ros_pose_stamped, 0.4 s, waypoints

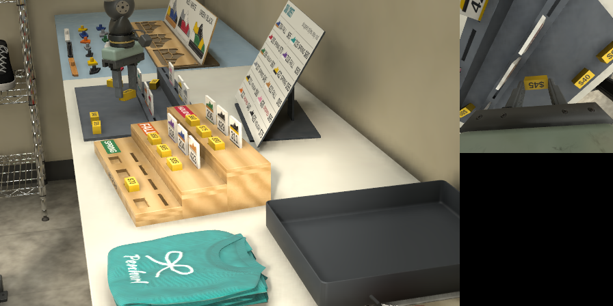R 564 146 66, 1 1 -100, -74 -67 -1, 43. Base. Camera 403 -1795 612, 20 91 -35, 97 -23 -2
pose: {position: {x: 0.5639, y: 0.1461, z: 0.0656}, orientation: {x: -0.913, y: 0.407, z: -0.002, w: 0.004}}
gripper: {position: 0.0431}
base: {forward: 0.0000, left: 0.0000, turn_left: 0.000}

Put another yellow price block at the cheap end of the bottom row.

pose: {position: {x: 0.5490, y: 0.0547, z: 0.0763}, orientation: {x: -0.797, y: 0.604, z: 0.000, w: 0.002}}
gripper: {position: 0.0365}
base: {forward: 0.0000, left: -0.0001, turn_left: 0.000}
